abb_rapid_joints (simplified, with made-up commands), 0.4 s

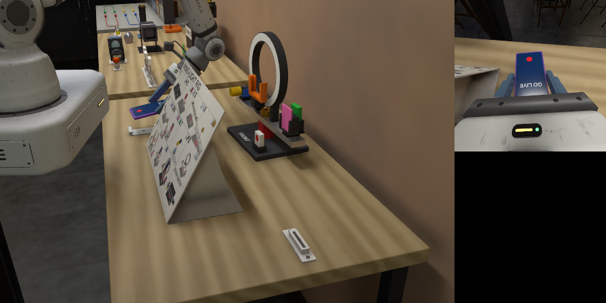R joints -55 63 91 27 69 9, 230 412 792, -69 -25 -68, -41 91 8, 66. Torso joints 543. Base. Camera 462 -763 1220, -3 90 -44, 100 2 -2
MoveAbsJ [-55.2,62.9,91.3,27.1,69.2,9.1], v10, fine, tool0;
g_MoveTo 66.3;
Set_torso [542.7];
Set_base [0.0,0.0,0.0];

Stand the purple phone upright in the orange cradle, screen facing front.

MoveAbsJ [-49.6,53.9,97.2,29.1,58.2,-2.0], v200, fine, tool0;
g_MoveTo 56.4;
